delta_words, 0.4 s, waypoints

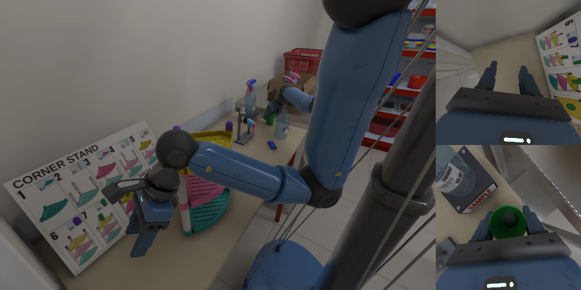R 324 559 1198, -21 87 45, 91 0 42, 60. L -174 407 261, -44 86 -24, -49 0 87, 48. Base. Camera 1460, 0 54 84, 100 0 0

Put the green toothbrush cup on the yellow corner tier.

R left 13 up 54 near 13 tipaway 1 ccw 2 close 3 L right 0 B500500500
